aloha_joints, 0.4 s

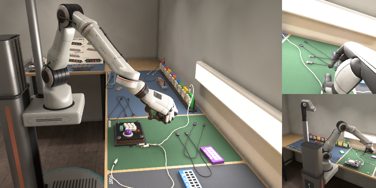R joints 46 24 105 -109 -46 123, 583 -314 132, 10 30 -95, 97 -25 3, 9, tips 24 45 154, 25 88 157, 9 62 105, -14 57 93, -30 56 84. Torso joints 498. Base. Camera 350 -1356 659, 12 93 -35, 99 -13 1
[0.805, 0.413, 1.834, -1.910, -0.798, 2.145, 0.07, 0.024, 0.045, 0.154, 0.025, 0.088, 0.157, 0.009, 0.062, 0.105, -0.014, 0.057, 0.093, -0.030, 0.056, 0.084, 0.498, 0.000, 0.000, 0.000]

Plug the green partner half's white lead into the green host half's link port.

[0.719, 0.395, 1.989, -1.743, -0.453, 2.066, 0.06, 0.024, 0.045, 0.154, 0.024, 0.088, 0.157, 0.009, 0.062, 0.105, -0.014, 0.058, 0.093, -0.030, 0.055, 0.084, 0.498, 0.000, 0.000, 0.000]
